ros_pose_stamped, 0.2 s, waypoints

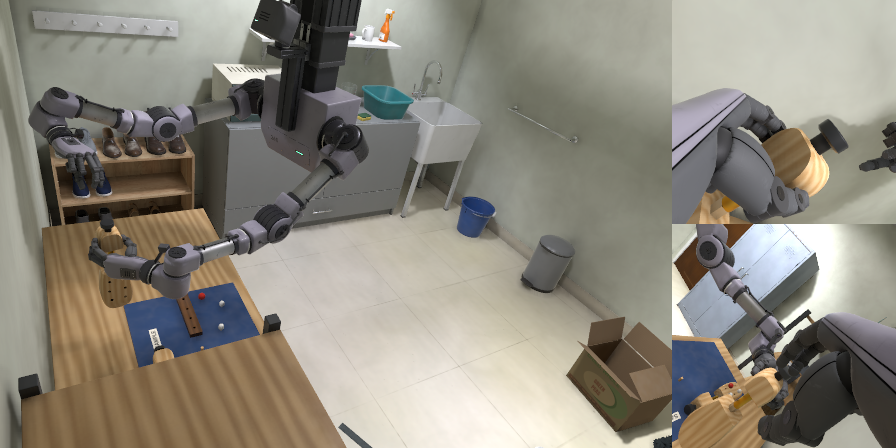R 664 -179 472, 11 48 -87, -23 86 45, 54, tips 15 12 125, 24 81 126, 5 81 126, -11 40 66, -27 38 60. L 691 -27 377, -21 -97 6, -98 22 0, 50, tips 15 -15 124, 24 -81 125, 5 -80 125, -12 -43 56, -28 -40 51. Base. Camera 1147 1003 1200, -69 -48 -54, -65 74 18
right_pose: {position: {x: 0.6643, y: -0.1790, z: 0.4721}, orientation: {x: -0.101, y: 0.962, z: 0.240, w: 0.081}}
right_gripper: {position: 0.0540}
right_thumb: {thumb_x: 0.0150, thumb_y: 0.0124, thumb_z: 0.1245}
right_index: {index_x: 0.0236, index_y: 0.0813, index_z: 0.1255}
right_middle: {middle_x: 0.0050, middle_y: 0.0814, middle_z: 0.1255}
right_ring: {ring_x: -0.0113, ring_y: 0.0403, ring_z: 0.0661}
right_little: {little_x: -0.0271, little_y: 0.0378, little_z: 0.0596}
left_pose: {position: {x: 0.6910, y: -0.0271, z: 0.3772}, orientation: {x: 0.430, y: -0.534, z: 0.455, w: 0.568}}
left_gripper: {position: 0.0501}
left_thumb: {thumb_x: 0.0153, thumb_y: -0.0152, thumb_z: 0.1244}
left_index: {index_x: 0.0236, index_y: -0.0810, index_z: 0.1253}
left_middle: {middle_x: 0.0050, middle_y: -0.0796, middle_z: 0.1253}
left_ring: {ring_x: -0.0118, ring_y: -0.0432, ring_z: 0.0560}
left_little: {little_x: -0.0278, little_y: -0.0404, little_z: 0.0510}
base: {forward: 0.0000, left: 0.0000, turn_left: 0.000}

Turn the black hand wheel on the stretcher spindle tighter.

right_pose: {position: {x: 0.6647, y: -0.1794, z: 0.4725}, orientation: {x: -0.101, y: 0.962, z: 0.240, w: 0.081}}
right_thumb: {thumb_x: 0.0151, thumb_y: 0.0124, thumb_z: 0.1245}
right_index: {index_x: 0.0240, index_y: 0.0808, index_z: 0.1256}
right_ring: {ring_x: -0.0114, ring_y: 0.0403, ring_z: 0.0659}
right_little: {little_x: -0.0271, little_y: 0.0378, little_z: 0.0597}
left_pose: {position: {x: 0.6914, y: -0.0276, z: 0.3783}, orientation: {x: 0.430, y: -0.534, z: 0.455, w: 0.568}}
left_gripper: {position: 0.0352}
left_thumb: {thumb_x: 0.0195, thumb_y: -0.0502, thumb_z: 0.1144}
left_index: {index_x: 0.0226, index_y: -0.0635, index_z: 0.1223}
left_middle: {middle_x: 0.0050, middle_y: -0.0613, middle_z: 0.1201}
left_ring: {ring_x: -0.0117, ring_y: -0.0433, ring_z: 0.0560}
left_little: {little_x: -0.0276, little_y: -0.0405, little_z: 0.0510}
base: {forward: -0.0005, left: -0.0008, turn_left: -0.001}
